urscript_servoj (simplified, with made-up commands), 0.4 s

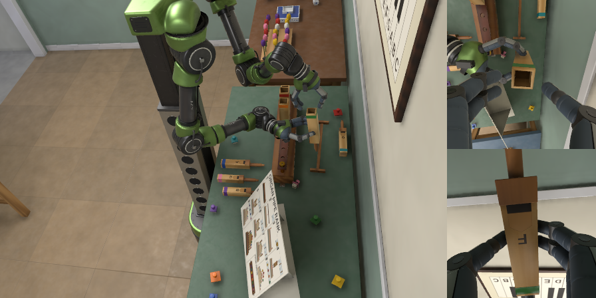R joints -39 -22 103 -96 -84 14, 474 -165 339, 99 -7 12, 7 100 0, 29, tips 0 -23 144, 12 24 146, -12 24 146. L joints -53 28 110 -32 -100 -151, 462 -162 469, 13 -2 -99, 99 -12 13, 53, tips 0 36 145, 12 -34 147, -12 -34 146. Torso joints 783. Base. Camera 458 -1216 1481, -22 62 -76, 98 16 -14
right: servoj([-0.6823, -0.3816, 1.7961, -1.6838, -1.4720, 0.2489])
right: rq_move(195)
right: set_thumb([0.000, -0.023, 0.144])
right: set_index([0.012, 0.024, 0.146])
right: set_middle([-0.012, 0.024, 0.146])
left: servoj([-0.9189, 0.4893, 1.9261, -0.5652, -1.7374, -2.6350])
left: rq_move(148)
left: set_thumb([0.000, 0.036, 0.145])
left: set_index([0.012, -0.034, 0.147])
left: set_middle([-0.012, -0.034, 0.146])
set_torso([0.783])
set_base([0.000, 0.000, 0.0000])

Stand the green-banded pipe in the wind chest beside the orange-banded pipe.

right: rq_move(225)
right: set_thumb([0.000, 0.005, 0.132])
right: set_index([0.012, -0.002, 0.136])
right: set_middle([-0.012, -0.001, 0.137])
left: servoj([-0.9158, 0.4486, 1.8732, -0.5710, -1.6696, -2.5858])
left: rq_move(147)
left: set_index([0.012, -0.035, 0.147])
set_base([0.000, 0.000, 0.0001])
